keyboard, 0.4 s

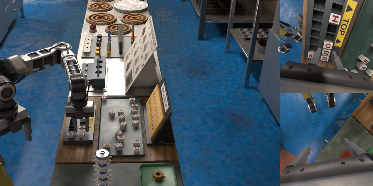R -385 790 1002, 0 100 0, 62 0 78, 110. L -225 976 1359, 1 100 0, 100 -1 4, 35. Base. Camera 1020, 1 51 86, 100 -2 0

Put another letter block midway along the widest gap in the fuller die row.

L> d24 r16 s13 q3
